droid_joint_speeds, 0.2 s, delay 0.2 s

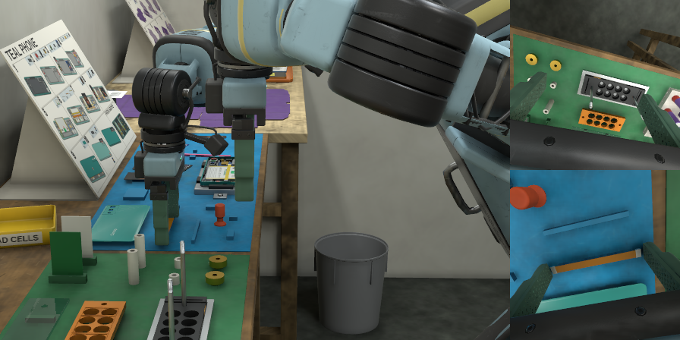R joints 122 14 -101 85 -87 80 -110, 532 -29 17, 0 0 -100, 0 100 0, 110. L joints 148 57 -100 126 110 -92 71, 396 238 182, 1 -1 -100, -4 100 -1, 110. Torso joints 366. Base. Camera 346 1180 477, 4 -95 -29, -100 -4 0

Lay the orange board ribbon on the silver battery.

[0.00, 0.00, 0.00, 0.00, 0.00, 0.00, 0.01, 0.06, 0.00, 0.00, 0.00, 0.00, 0.00, 0.00, 0.00, 0.00, 0.000, 0.000, 0.000, 0.00]
